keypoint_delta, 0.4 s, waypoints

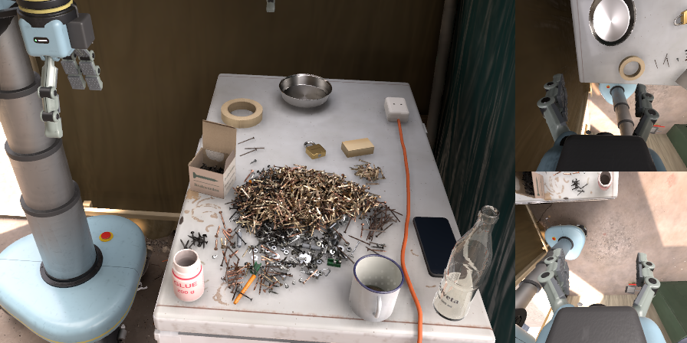R -254 383 609, 0 100 0, -7 0 -100, 104. L 45 479 1301, 0 100 0, -7 0 -100, 104. Camera 743, 1 63 78, 100 -2 0

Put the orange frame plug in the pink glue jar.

R500500500497499459502499539 L498491500515500499515499499
